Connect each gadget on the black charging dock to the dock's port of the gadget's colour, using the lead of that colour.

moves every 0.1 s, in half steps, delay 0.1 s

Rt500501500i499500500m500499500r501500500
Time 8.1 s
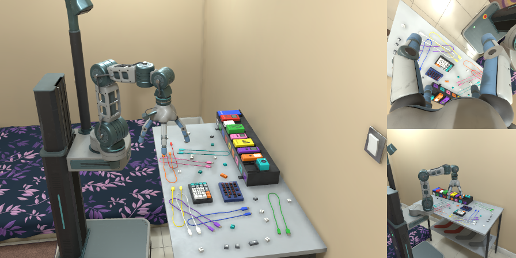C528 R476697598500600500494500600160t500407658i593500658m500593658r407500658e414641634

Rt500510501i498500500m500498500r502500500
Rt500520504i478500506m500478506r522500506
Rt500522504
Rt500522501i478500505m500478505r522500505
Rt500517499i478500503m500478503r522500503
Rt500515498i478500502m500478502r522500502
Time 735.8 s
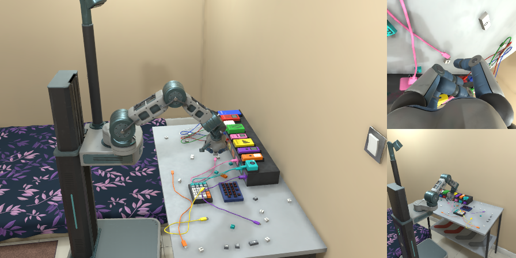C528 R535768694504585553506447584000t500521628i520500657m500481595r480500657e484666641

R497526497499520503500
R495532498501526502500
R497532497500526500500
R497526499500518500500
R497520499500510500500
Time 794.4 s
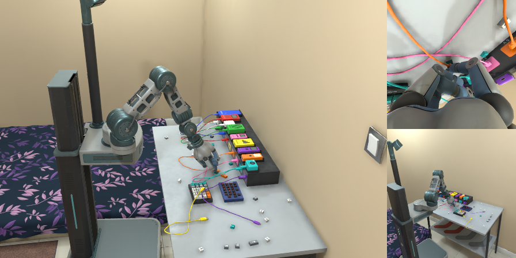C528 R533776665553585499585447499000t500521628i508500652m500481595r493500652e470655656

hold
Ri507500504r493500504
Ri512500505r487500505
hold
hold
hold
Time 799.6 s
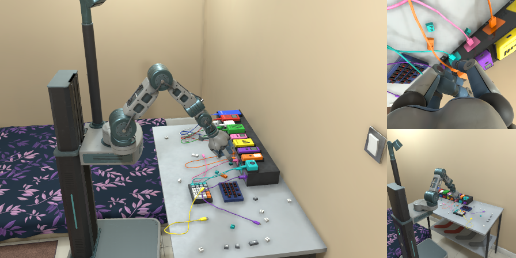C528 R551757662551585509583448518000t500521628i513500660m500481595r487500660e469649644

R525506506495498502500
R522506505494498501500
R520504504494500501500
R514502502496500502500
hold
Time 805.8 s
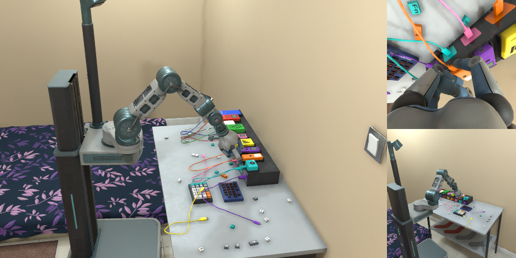C528 R561758664549587505584451522000t500521628i519500658m500481595r481500658e477652647

R481502497509504496500
R479502496511504495500
R481502497509502496500
R489502500
hold
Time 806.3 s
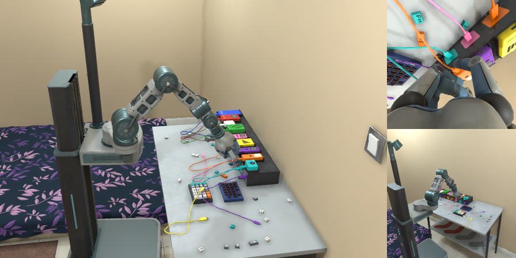C528 R556759663552585510583447516000t500521628i519500658m500481595r480500658e474651645

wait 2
Ri491500500r509500500
hold
Ri491500499
Rr505500499
hold
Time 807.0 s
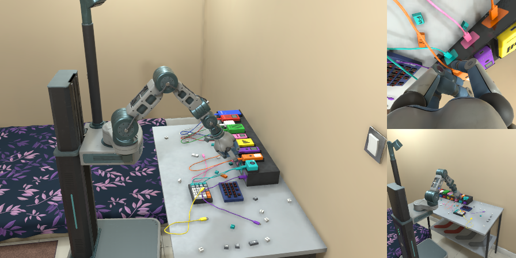C528 R557759663552585510583447516000t500521628i511500658m500481595r488500658e474651645

hold
Rr502500500
hold
Rr503500500
Ri498500500r504500499
Ri497500499r505500498
Ri496500499
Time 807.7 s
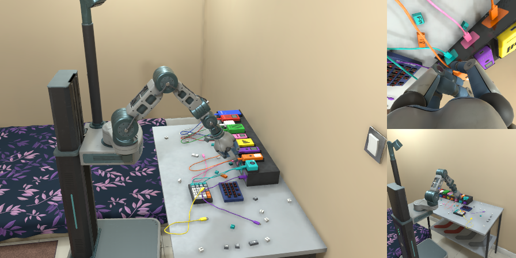C528 R556759663552585510583447516000t500521628i511500658m500481595r490500658e474651645

Ri495500498r505500497
R503502503500504500500i494500497r505500496
R509502505500506500500
R511502506i494500496
R512500503r506500496
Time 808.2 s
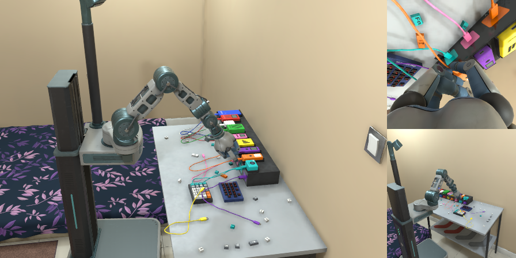C528 R557759664552585509584447514000t500521628i509500657m500481595r490500657e475652646

R515498504
R517498503
Ri501500501r501500501
Ri501500502r502500502
Rr505500500
Ri500500502r506500500
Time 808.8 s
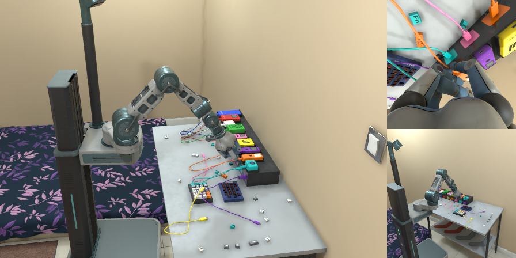C528 R558759664552585509584448514000t500521628i510500658m500481595r490500658e476652646

Ri499500501
R509500505i498500500
R502502504
hold
Ri498500498r497500499
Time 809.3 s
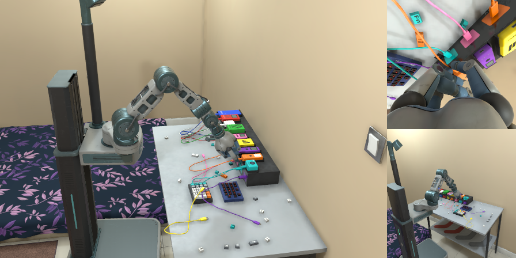C528 R557759663552585509584447514000t500521628i511500659m500481595r491500659e475652646

Ri499500498r491500501
R504500505i501500498
Ri509500500r491500500
Ri509500500r491500500
Ri509500501r498500500
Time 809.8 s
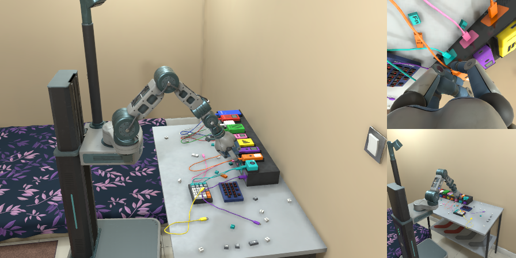C528 R558759664553585509583447514000t500521628i514500658m500481595r482500660e475652646

Rr500500499
Ri502500501
Ri500500499r501500498
hold
Ri500500499
hold
Rr499500500
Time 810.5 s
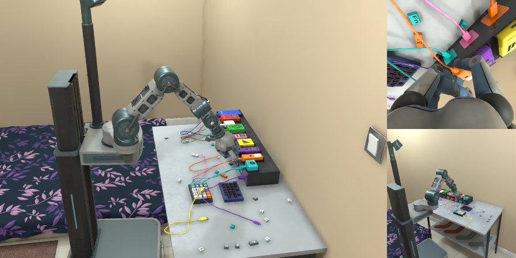C528 R558759664552585509583447514000t500521628i520500657m500481595r480500658e475652646

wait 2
R494478496
R491458489
R497458464
R510472440
R521488429
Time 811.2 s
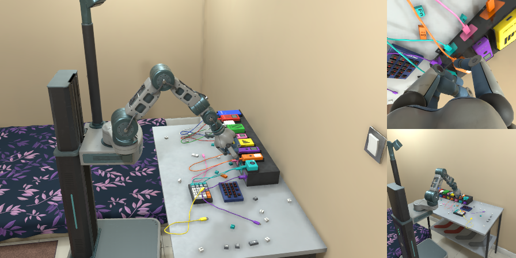C528 R558752657552585509583447514000t500521628i520500657m500481595r480500658e471648641

R523496430e502512462
R521508449e509518472
R515518469
R510522489
R507522497
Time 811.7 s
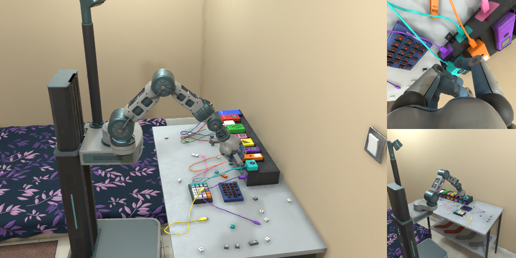C528 R562754646552585509584447514000t500521628i520500657m500481595r480500658e474652635

R504514500
R503504501500500500500
hold
hold
hold
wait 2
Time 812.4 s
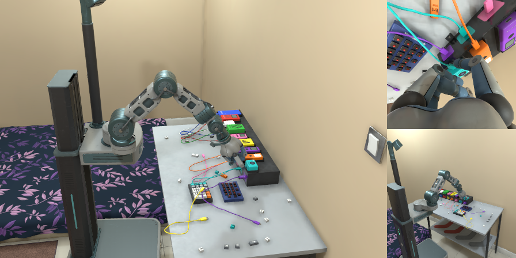C528 R563756646552585509584447514000t500521628i520500657m500481595r480500658e475653635

R489504496500498500500
R482508495500496500500
R484510494
R492512497
hold
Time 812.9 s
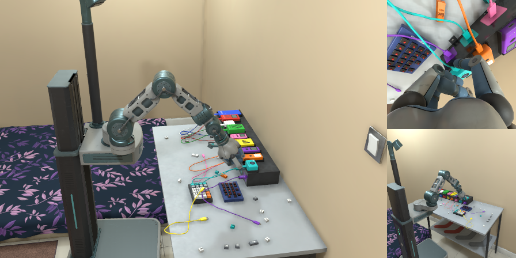C528 R560758645552585510583447516000t500521628i520500657m500481595r480500658e474653634

R498504501
hold
hold
Ri492500500r509500500
hold
Ri491500500
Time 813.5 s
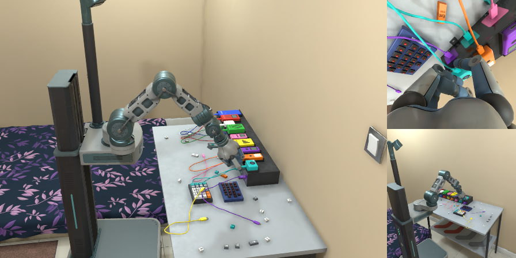C528 R560758645552585510583447516000t500521628i517500658m500481595r483500658e474653634

Ri494500500r505500500
hold
hold
Rr503500499
Ri497500499r504500498
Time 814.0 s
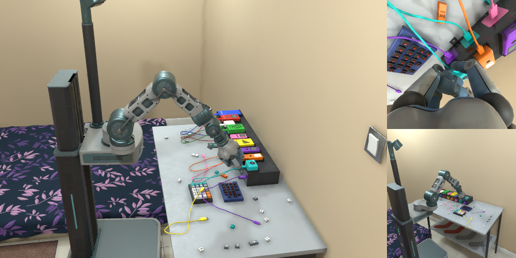C528 R560758645552585510583447516000t500521628i511500658m500481595r489500658e474653634

Ri496500498r505500497
Ri495500497r506500496
Ri494500497r507500496
Ri494500497r507500495
Ri494500497r508500495
R503500503500502500500r509500495
R507500506500504500500
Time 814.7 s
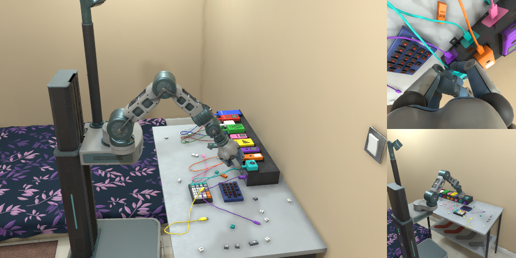C528 R560758645552585510584447515000t500521628i509500657m500481595r489500657e474653635

R511500504
R514498502
R516498502
R519498503
R519498503i500500501r502500501
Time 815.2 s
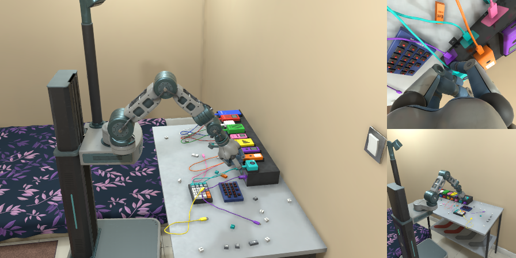C528 R561759645551586509584448514000t500521628i510500657m500481595r490500657e476654635

hold
Ri498500500r503500501
Ri497500499
Ri496500498r503500499
R508498503i494500497r503500498
R503498501
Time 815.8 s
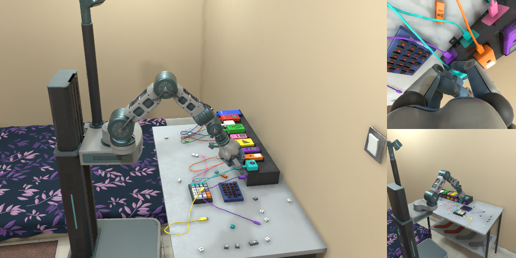C528 R561759645551585509584448514000t500521628i511500658m500481595r491500659e475653635

R501498502
Ri498500499r501500499
Rr502500498
Ri497500498r502500497
Ri509500500r491500500
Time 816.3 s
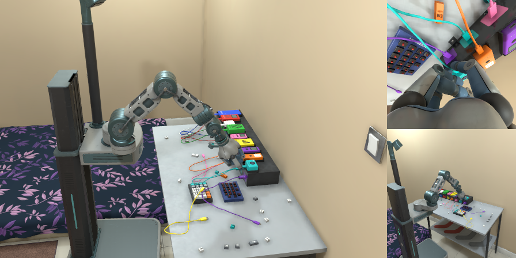C528 R561759645552585509584447514000t500521628i511500658m500481595r489500658e475653635

hold
Rr491500500
Ri507500500r494500501
Ri503500500r498500500
Ri501500500
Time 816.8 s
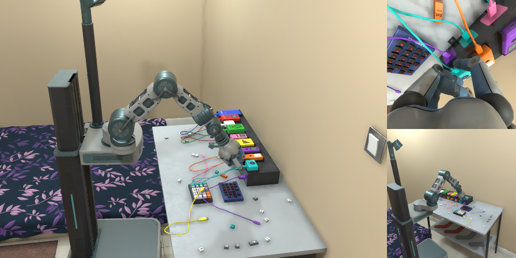C528 R561758646552585509584447514000t500521628i520500658m500481595r479500658e475653635

hold
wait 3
R492480497
R485462491
R471466474500502500500
R460484455500504500500
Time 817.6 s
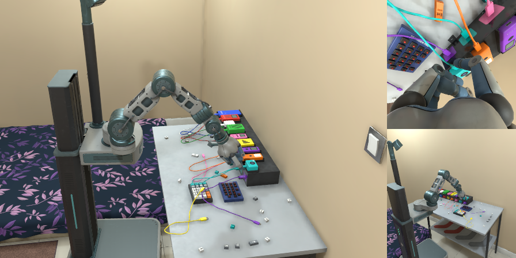C528 R559753644552585509584447514000t500522628i520500658m500481595r479500658e470649634

R453502435500504500500
R449512426500504500500
R448518423501506502500
R447520421501506502500
R446520419500506500500e466508458
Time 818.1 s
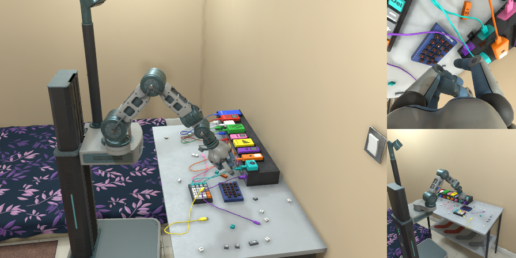C528 R546755626552585507584447510000t500521628i520500658m500481595r479500658e461648624

R446522419e465510457
R447520421500504500500e468508458
R447520421500506500500
R447522421500506500500
R447520421500506500500
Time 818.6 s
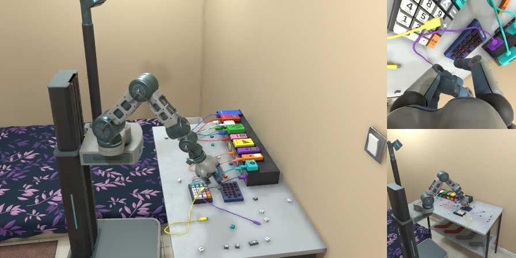C528 R531761604553585504585447506000t500521628i520500658m500481595r479500658e453650613

R447520421500506500500
R447520421500506500500
R451518426500504500500
R457518434500504500500
R465514448
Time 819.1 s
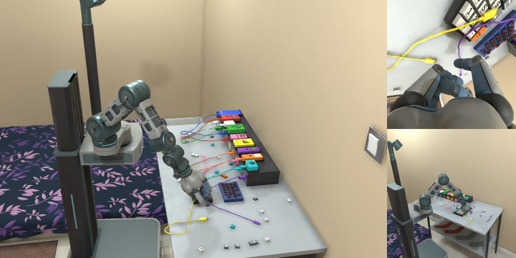C528 R517766584553585501585447502000t500521628i520500658m500481595r479500658e445653602

R475508465500502500500
R487504482
hold
hold
hold
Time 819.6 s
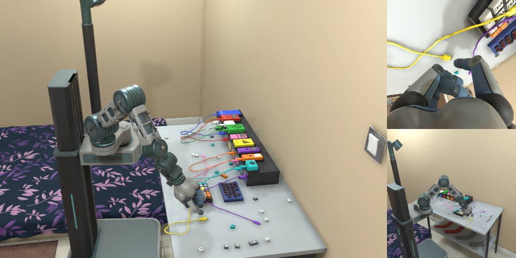C528 R513768577553585501585447501000t500521628i520500658m500481595r479500658e443655599

hold
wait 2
R503510497500490500500
R506520493500476500500
R507526490501468502500
R505528491500468500500
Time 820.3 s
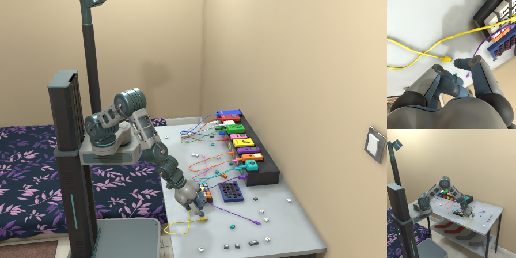C528 R514771576552585508584447513000t500521628i520500658m500481595r479500658e444659594

R504526494500476500500
R502522495500484500500
R503518497
R502516499e500518496
R500510500
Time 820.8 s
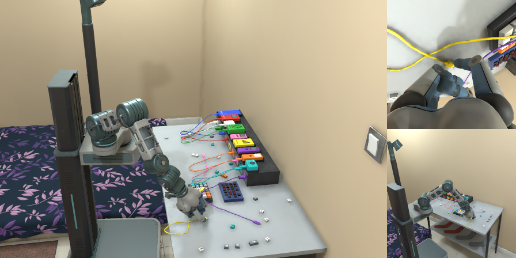C528 R515777576550585515582447524000t500521628i520500658m500481595r479500658e446666590

hold
hold
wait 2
R500502500
hold
hold
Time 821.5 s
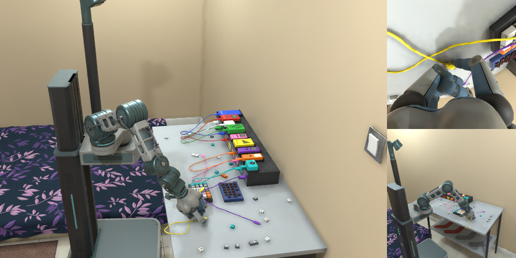C528 R515778575550585515582447524000t500521628i520500658m500481595r479500658e446666589

hold
Ri484500494r516500494
Ri481500491r519500491
Ri482500490r519500490
Ri482500489r518500489
Ri483500489r517500489
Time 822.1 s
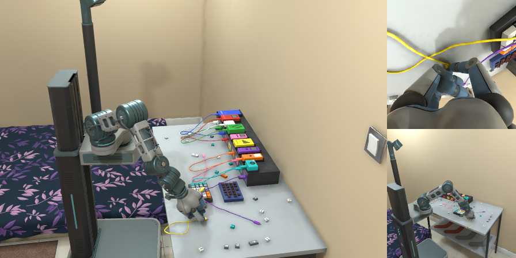C528 R515778575551585515582447524000t500521628i509500653m500481595r491500654e446666589

hold
Ri483500488r517500488
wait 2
R498480501
R497460499
R495446498500508500500
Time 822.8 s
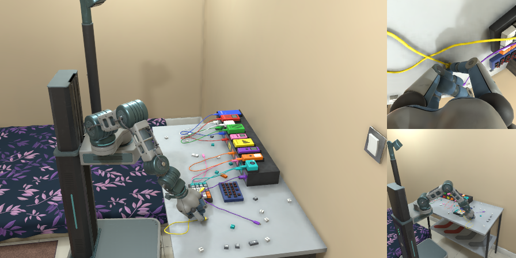C528 R515775575551585515582447524000t500521628i509500653m500481595r491500654e445664591

R494440496500518500500
R493436494500524500500
R490432493500524500500
R488430492501524497500
R488426492501524493500
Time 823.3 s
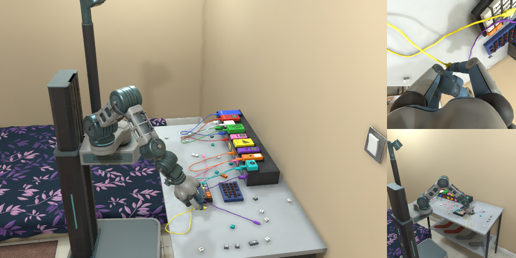C528 R512758574553585506584447509000t500521628i509500653m500481595r491500654e437651599

R487420495500524489500
R484416494500524485500
R485414496499524483500
R487412499499524483500
R491412504497524484500
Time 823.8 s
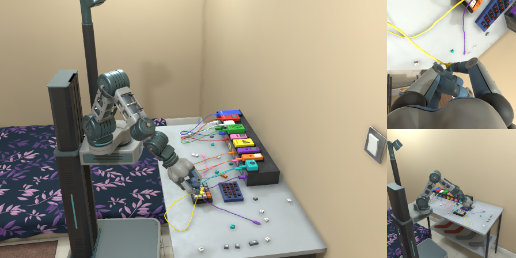C528 R509736572563577492577437491000t500521628i509500653m500481595r491500654e423639611

R496410511496524482500
R500408515495522480500
R505408520495520478500
R506408524493520479500
R511408528492520477500
